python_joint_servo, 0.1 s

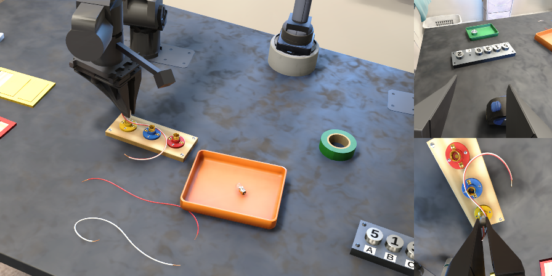R joints 4 -4 125 59 90 112, 313 -242 49, -1 0 -100, 95 -31 0, 10. L joints -54 -28 164 20 27 105, 297 334 105, 83 -37 -42, -48 -86 -19, 75. Camera 1079 53 705, -74 -15 -66, -25 97 6
right.servo_j([0.070, -0.074, 2.187, 1.034, 1.573, 1.961])
right.gripper.move(0.010)
left.servo_j([-0.940, -0.492, 2.856, 0.355, 0.478, 1.830])
left.gripper.move(0.075)

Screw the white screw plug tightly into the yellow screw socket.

right.servo_j([0.079, -0.095, 2.207, 1.033, 1.573, 2.093])
right.gripper.move(0.006)
